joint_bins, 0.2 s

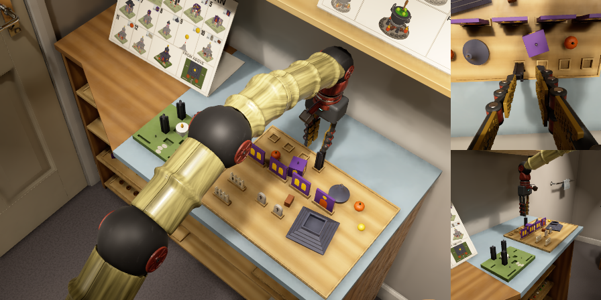R joints 23 52 13 48 1 66 2, 773 -306 123, 1 1 -100, 42 91 1, 30. Torso joints 248. Base. Camera -185 -347 1305, 58 18 -80, 29 -96 0

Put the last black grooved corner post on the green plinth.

131 131 127 125 128 129 125 59 128 128 128 128
